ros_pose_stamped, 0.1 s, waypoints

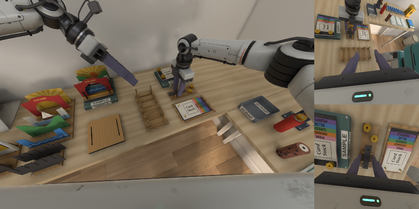R 581 -137 30, 0 0 -100, -95 -33 0, 42. L 469 76 223, -15 -65 -74, -86 -29 42, 60. Base. Head -2 54. Camera 143 -3 504, 59 -2 -81, -4 -100 0
right_pose: {position: {x: 0.5809, y: -0.1371, z: 0.0299}, orientation: {x: -0.814, y: 0.581, z: 0.001, w: 0.001}}
right_gripper: {position: 0.0422}
left_pose: {position: {x: 0.4689, y: 0.0757, z: 0.2226}, orientation: {x: 0.793, y: -0.491, z: 0.118, w: 0.340}}
left_gripper: {position: 0.0602}
base: {forward: 0.0000, left: 0.0000, turn_left: 0.000}
head: {pan: -0.042, tilt: 0.939}

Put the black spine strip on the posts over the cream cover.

right_pose: {position: {x: 0.5813, y: -0.1377, z: 0.0272}, orientation: {x: -0.814, y: 0.581, z: 0.001, w: 0.001}}
left_pose: {position: {x: 0.4687, y: 0.0752, z: 0.2227}, orientation: {x: 0.795, y: -0.488, z: 0.115, w: 0.342}}
base: {forward: -0.0001, left: 0.0000, turn_left: 0.000}
head: {pan: -0.054, tilt: 0.932}
